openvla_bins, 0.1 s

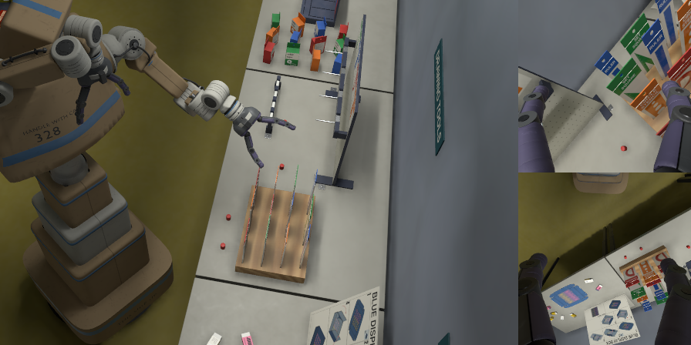R -402 -175 1546, -1 63 78, 71 -55 45, 126, tips 0 -74 146, 0 74 147. L 50 -83 1799, 76 61 23, -64 76 8, 126, tips 0 74 146, 0 -74 147. Base. Camera 1729, 7 -57 -82

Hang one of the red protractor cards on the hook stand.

128 128 128 128 128 128 255 128 128 128 128 128 128 116 139 133 167 154 147 255 128 128 128 128 128 128 128 128 128
